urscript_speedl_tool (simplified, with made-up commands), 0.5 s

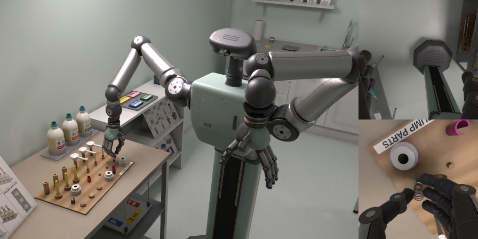R -287 878 1385, -3 100 -3, -71 -4 -71, 12, tips 0 -15 145, 23 12 146, 0 15 147, -23 12 146. L 217 520 758, 0 100 0, -83 0 56, 126, tips 0 76 145, 23 -74 147, 0 -74 147, -23 -74 147. Base. Camera 940, 2 44 90, 100 -5 0

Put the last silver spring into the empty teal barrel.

right: speedl(in_tool([-0.142, -0.035, -0.147, 0.00, -0.01, 0.06]), a=5)
right: rq_move(255)
right: set_thumb([0.000, 0.000, 0.000])
right: set_index([0.000, 0.000, 0.000])
right: set_middle([0.000, -0.002, 0.000])
right: set_ring([0.000, 0.000, 0.000])
left: speedl(in_tool([0.000, 0.000, 0.000, 0.00, 0.00, 0.00]), a=5)
left: rq_move(0)
left: set_thumb([0.000, 0.000, 0.000])
left: set_index([0.000, 0.000, 0.000])
left: set_middle([0.000, 0.000, 0.000])
left: set_ring([0.000, 0.000, 0.000])
set_base([0.000, 0.000, 0.000])
